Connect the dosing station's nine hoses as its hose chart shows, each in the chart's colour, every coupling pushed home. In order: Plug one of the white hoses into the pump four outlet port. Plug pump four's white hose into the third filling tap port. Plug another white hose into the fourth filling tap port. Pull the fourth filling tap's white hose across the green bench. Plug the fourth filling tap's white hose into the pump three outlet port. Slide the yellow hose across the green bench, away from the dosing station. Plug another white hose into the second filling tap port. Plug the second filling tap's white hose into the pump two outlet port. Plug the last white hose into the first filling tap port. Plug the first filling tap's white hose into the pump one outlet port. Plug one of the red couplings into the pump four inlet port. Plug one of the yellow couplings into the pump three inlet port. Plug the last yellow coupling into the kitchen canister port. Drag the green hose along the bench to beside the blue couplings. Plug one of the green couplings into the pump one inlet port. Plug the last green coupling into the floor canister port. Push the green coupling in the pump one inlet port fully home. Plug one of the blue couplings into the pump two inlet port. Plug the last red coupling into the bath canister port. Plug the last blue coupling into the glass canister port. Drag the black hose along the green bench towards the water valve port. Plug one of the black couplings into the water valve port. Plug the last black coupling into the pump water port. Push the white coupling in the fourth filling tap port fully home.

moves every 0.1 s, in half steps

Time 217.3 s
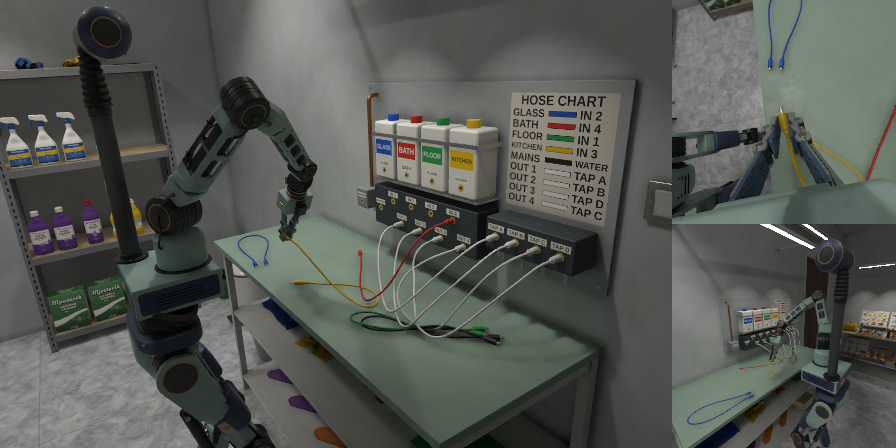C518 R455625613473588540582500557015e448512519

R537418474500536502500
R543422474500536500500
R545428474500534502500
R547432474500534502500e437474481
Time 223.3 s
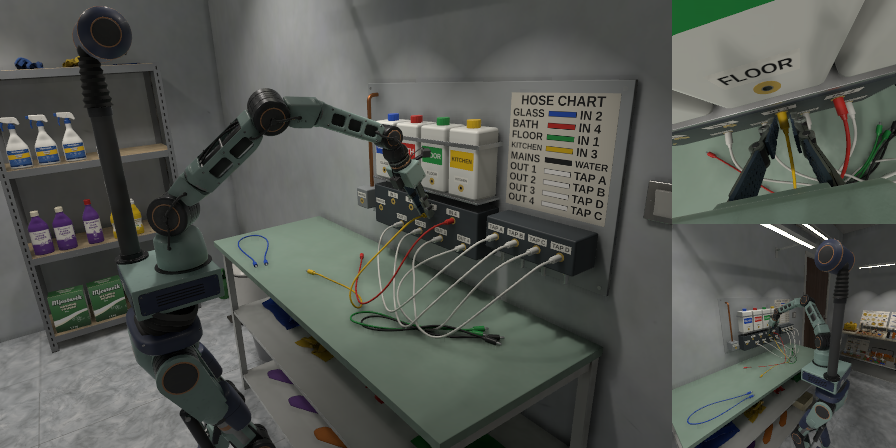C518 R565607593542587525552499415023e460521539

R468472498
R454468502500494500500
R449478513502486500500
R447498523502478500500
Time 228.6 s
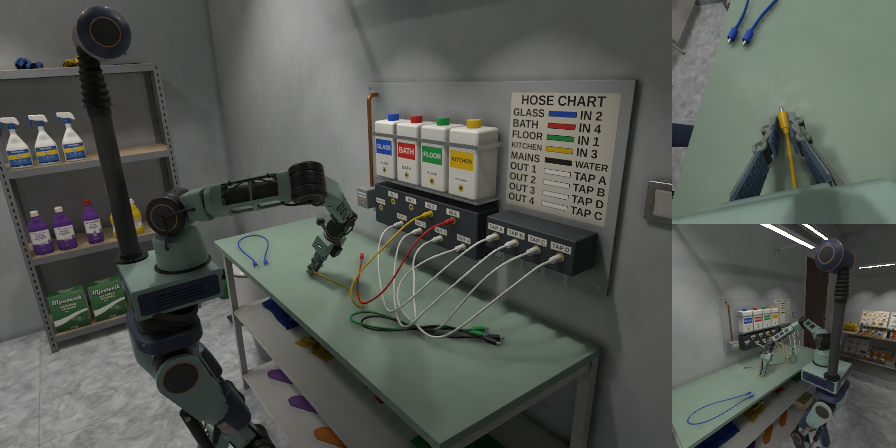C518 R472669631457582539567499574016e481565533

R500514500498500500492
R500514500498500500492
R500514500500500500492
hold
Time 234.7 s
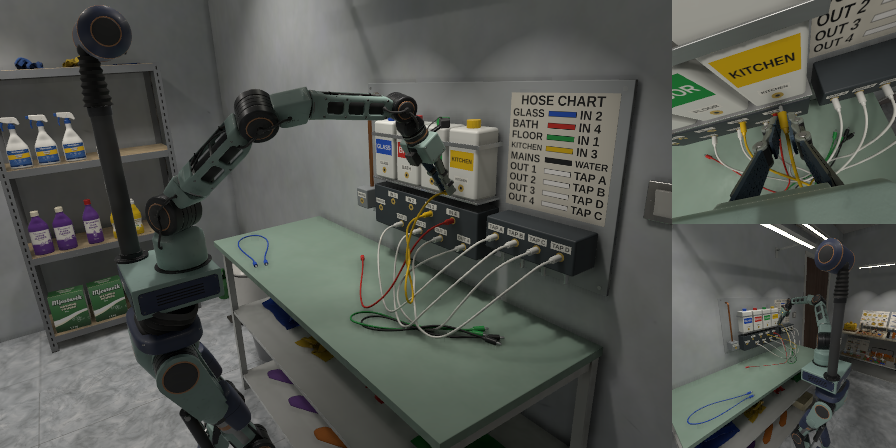C518 R574582562548582529551500414015e456521516

hold
hold
R510498507498500500500
R521496513
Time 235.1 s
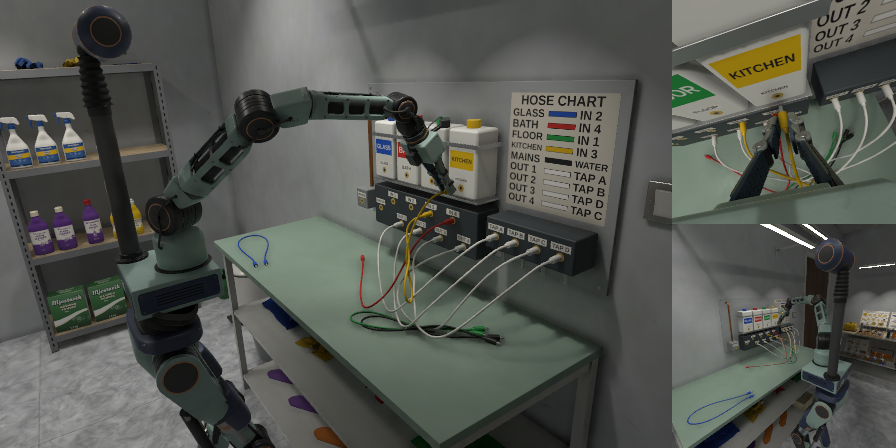C518 R575581563548583529551500414015e457522517

R523498515498500498500
R519498511
R514498509
R514500509
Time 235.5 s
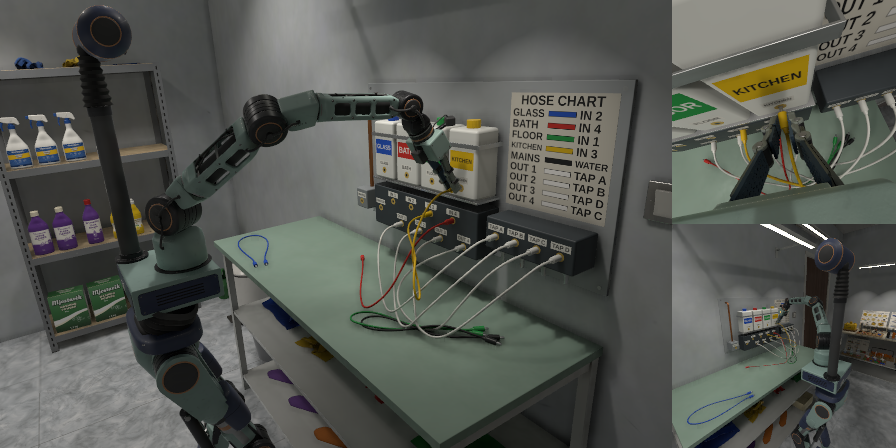C518 R579581565549583528552499414015e461525520

R519500511
R525500513
R523500513
R525502513
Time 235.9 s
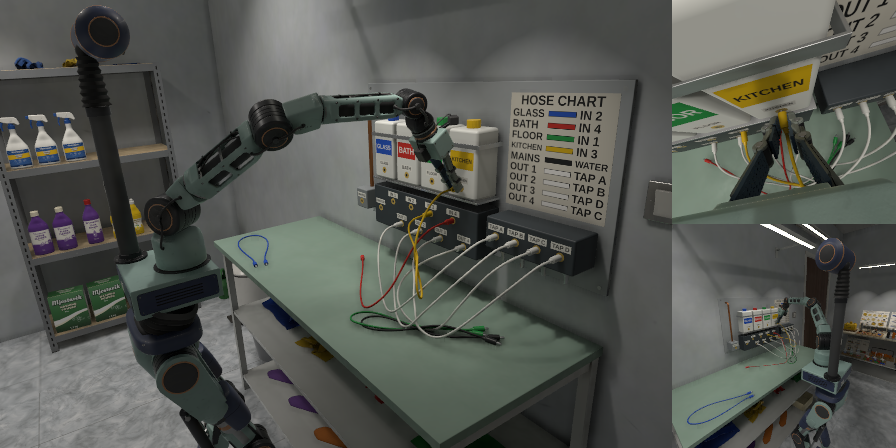C518 R581581566547584528552499414015e464528523

R523502513504500494500
R519500511506500492500
R519502511505502490500
R521502511505502490500
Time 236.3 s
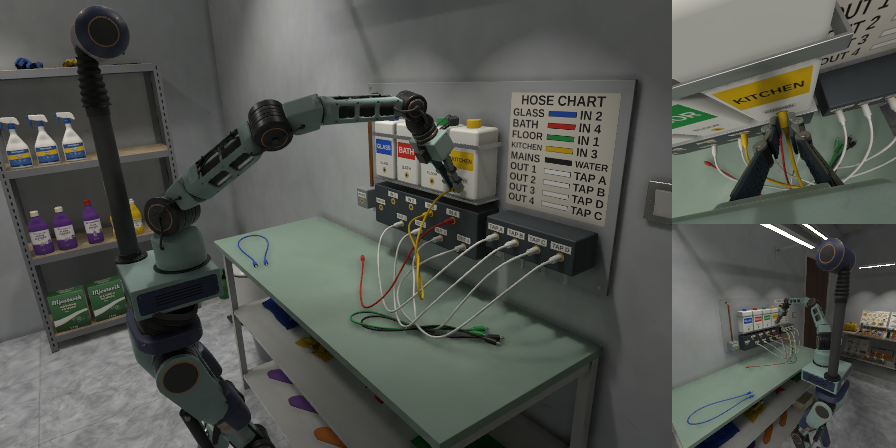C518 R581581567549582529551499414015e463527522

R521500511504500494500
R519500511500500498500
R508498504498500500500
R498498498498500500500
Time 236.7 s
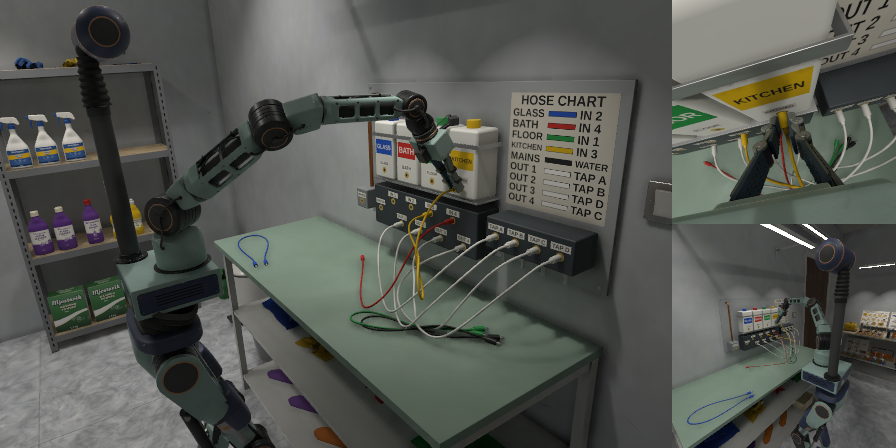C518 R581581567549583528552499414015e463527523

R496498496
hold
hold
R496498498500500500510
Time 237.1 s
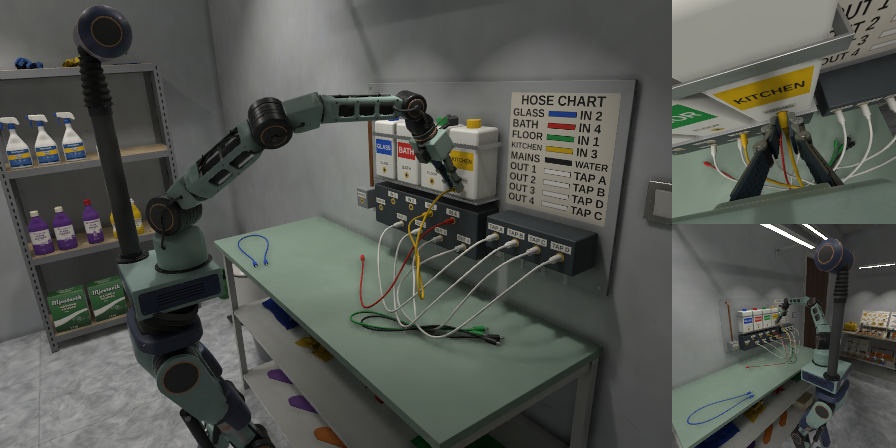C518 R581581567549583528552499414015e463526522

R496498496500500500508
hold
hold
R496500500500500502513
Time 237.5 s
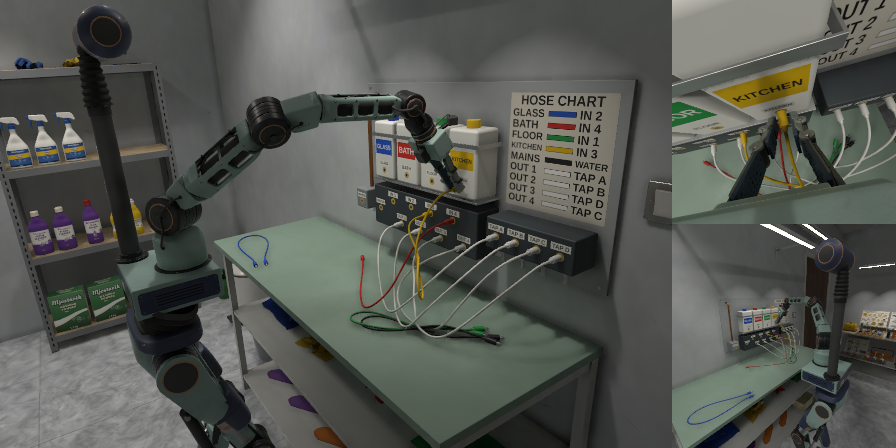C518 R581581566549582528552499414023e462526522

R480486491
R459472480502498502500
R447476475500490502500
R445496477498482504500e466482458
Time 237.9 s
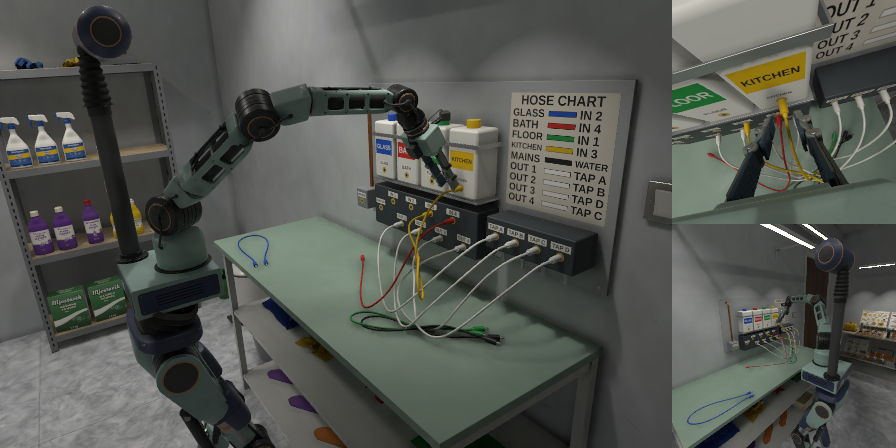C518 R573577563547583530554499416036e456520517

R441516479496474506500e474494451
R435528477494468506500
R433538477494464506500
R437544481494464506500
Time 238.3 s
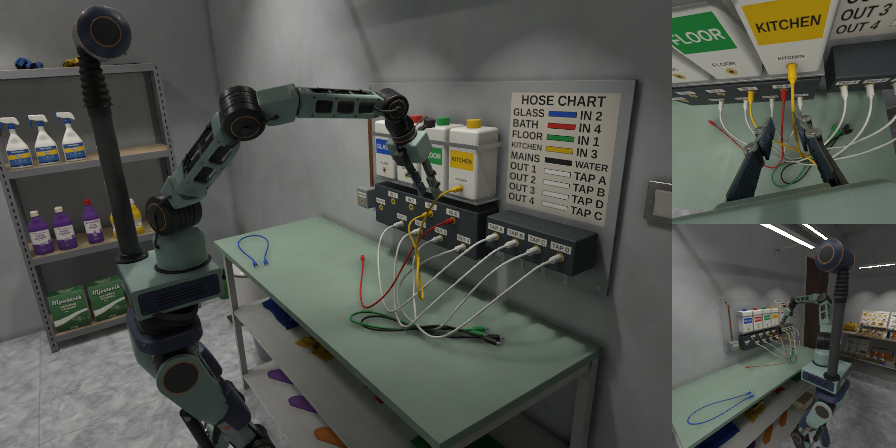C518 R559582558537586536571499430036e450519507

R439550481494464506500
R441552481494464506500
R443554483494464506500
R443556485492464506500
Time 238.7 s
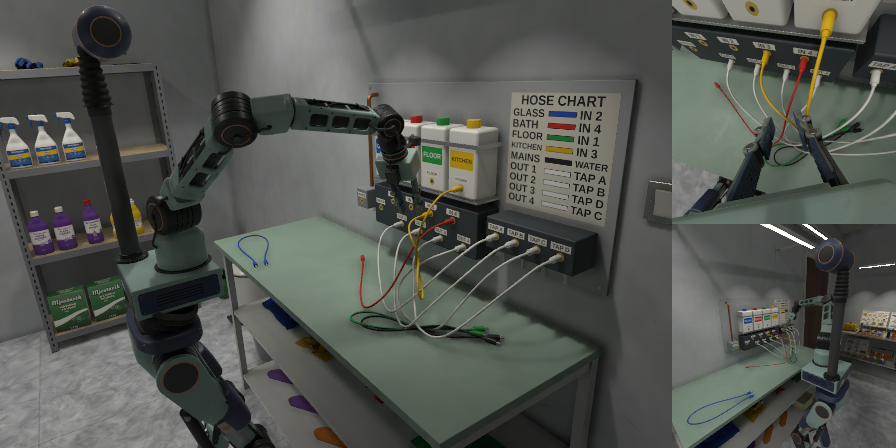C518 R546594554523589540588499452036e447521499

R445556485492464504500
R445556485492466502500
R447558485492466502500e499522474
R449560485492466502500
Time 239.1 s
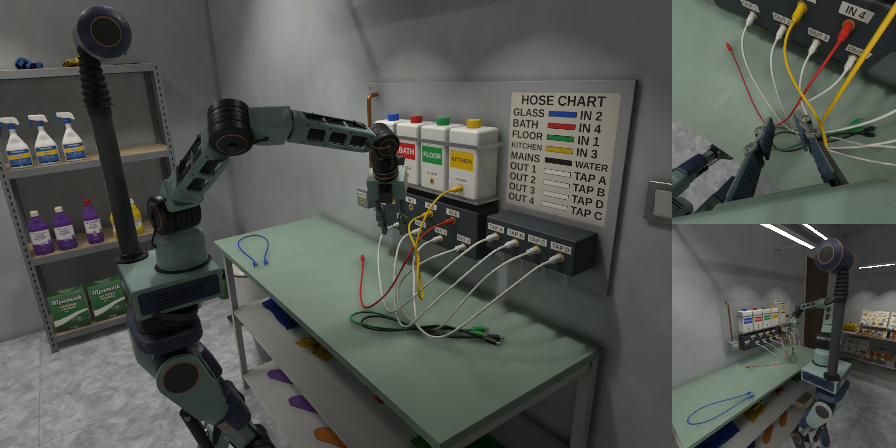C518 R534606551511591539597499477036e446525493

R449562487492464502500
R451560486490464502500
R451562486490464501500
R453564486492466500500
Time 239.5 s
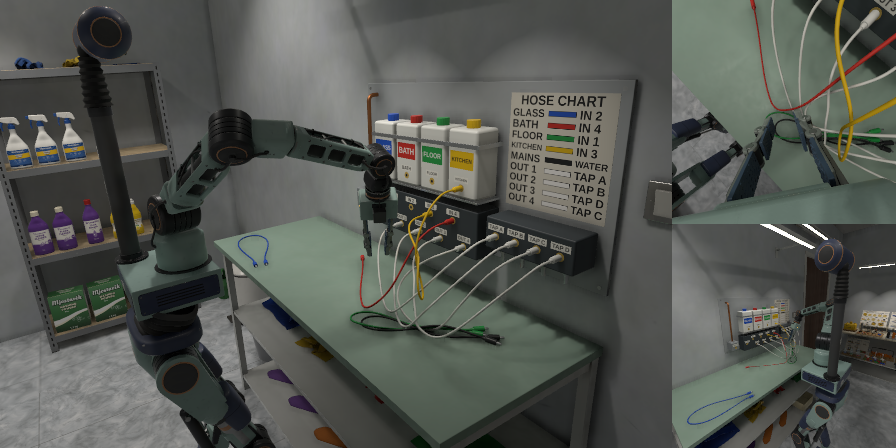C518 R524618548500594535600499501036e447529489

R453564486492466500500
R455566488492466498500
R459566488492466498500e509524488
R461566488492466498500e511526489
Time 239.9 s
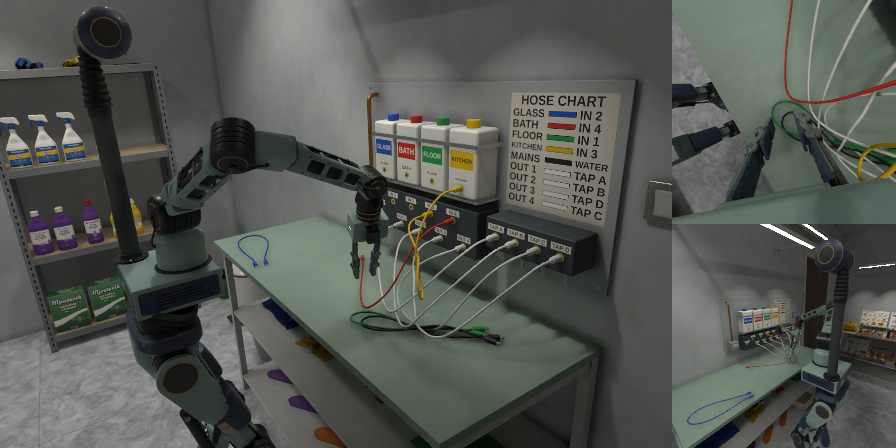C518 R513635545492596528595500530036e448534486

R470562492492470496500e512522493
R476556495494474496500e514520497
R484548495496484498500
R492540496498494500500
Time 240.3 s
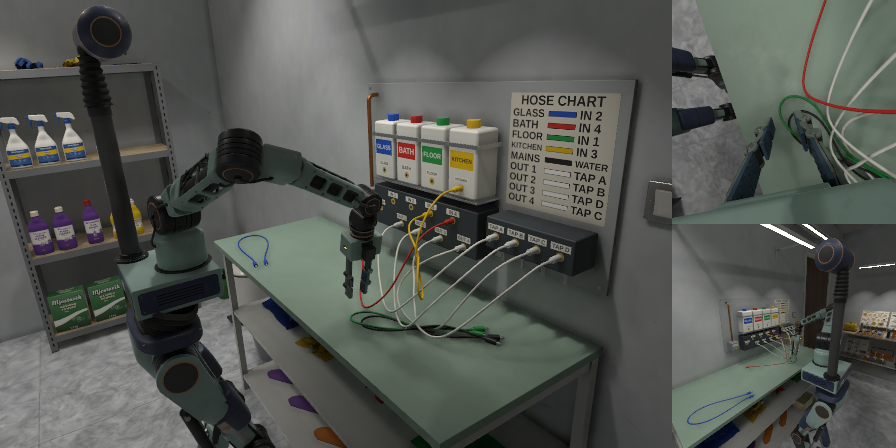C518 R508647544489597522588499548036e451538485

R496522498500498500500
hold
R500500500
hold
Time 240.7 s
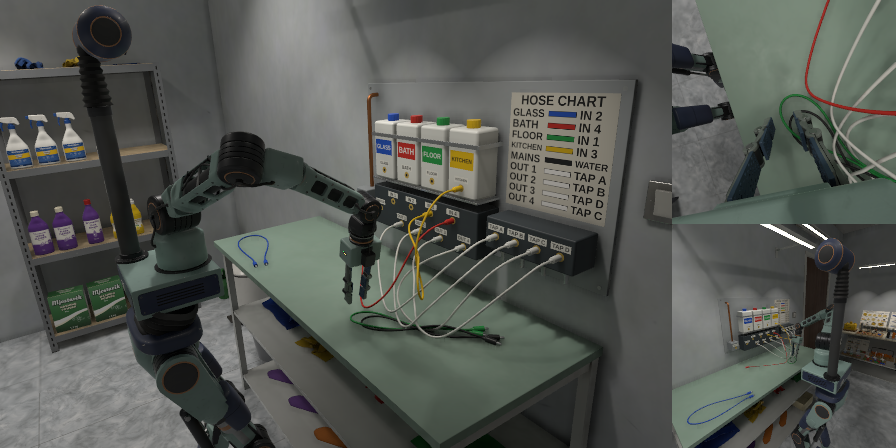C518 R507650543489597522587499549036e452540485

R500500502500502500492
R498502504498510500500
R496504506498522502500
R494506508500530502500
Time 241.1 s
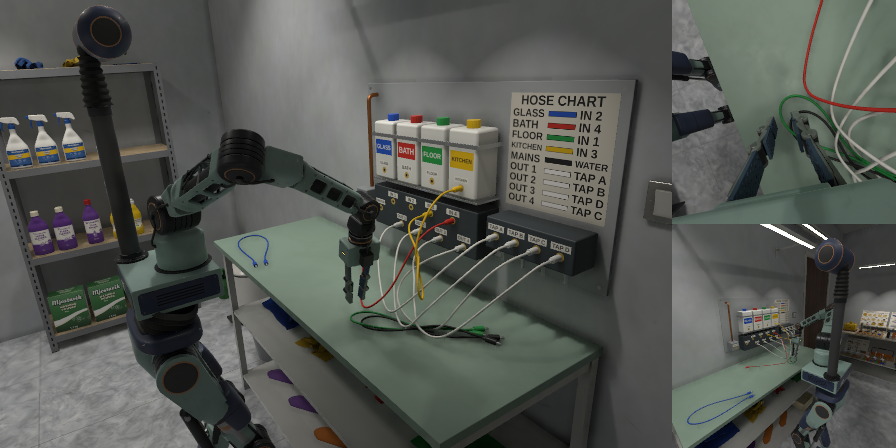C518 R507651544490597522591500541028e452538486

R495508510500534500500
R493510510500534500500
R493510512500534500500
R495510510500536500500
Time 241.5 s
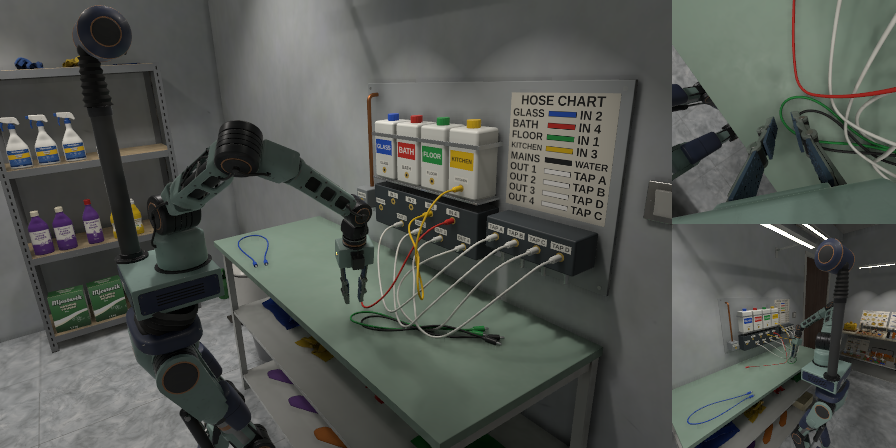C518 R505653547496597524599500516028e450534488

R495510510500534500500
R495510512500534500500e497484514
R493512512500534500500
R493514510500534500500
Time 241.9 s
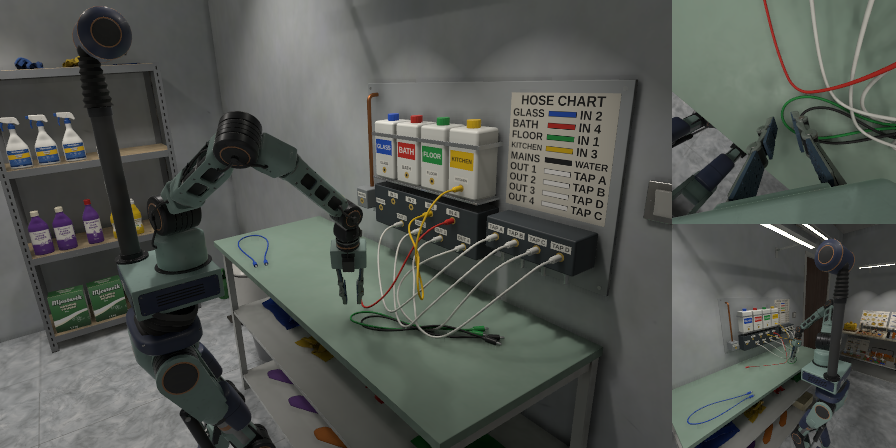C518 R504655549502597524599500490028e450530492

R495516510500534500500
R495520510500534500500
R494522508500530500500
R496530506500522500500
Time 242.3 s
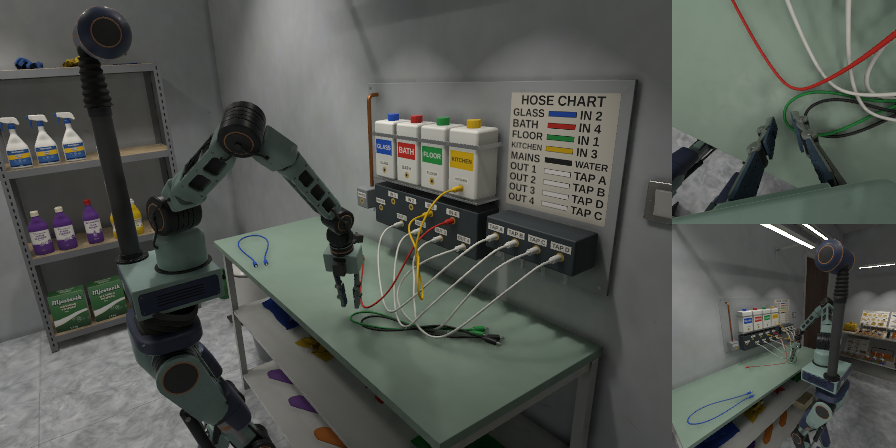C518 R503659551508597523594500465028e451526499

R496536504500514500500
R498536502
R500530500
R500516500
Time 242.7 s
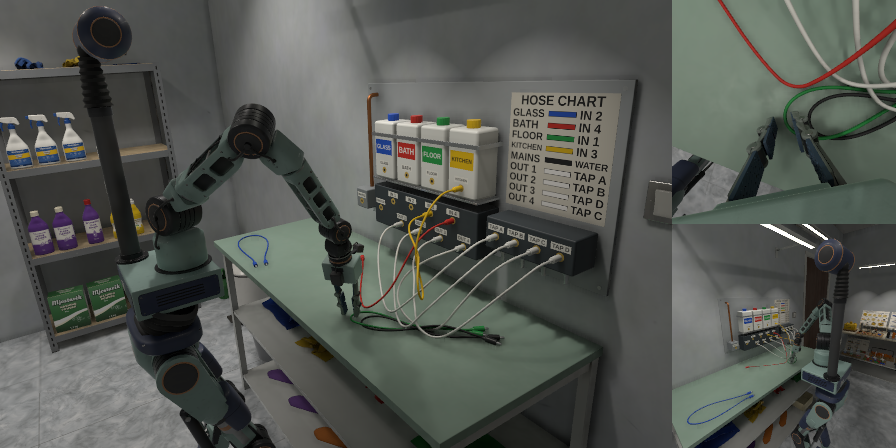C518 R502667552510597522591500459028e456528503

hold
R500500500
R500500500500500500472
hold
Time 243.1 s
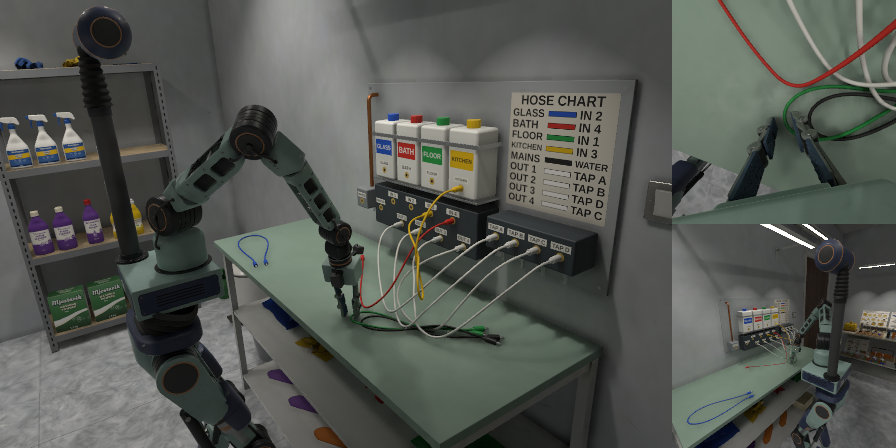C518 R502668552510597522591500459025e456528503

hold
hold
hold
hold
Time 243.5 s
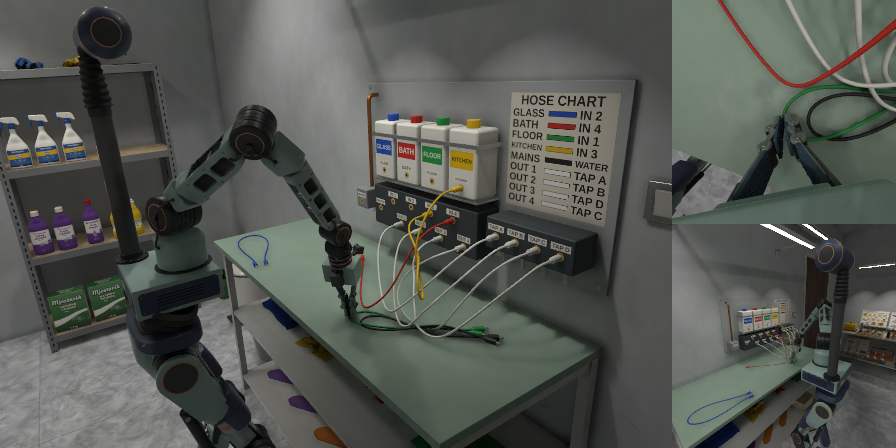C518 R502667552510597522591500459005e456528503

hold
hold
R488498505
R475496511500502500500
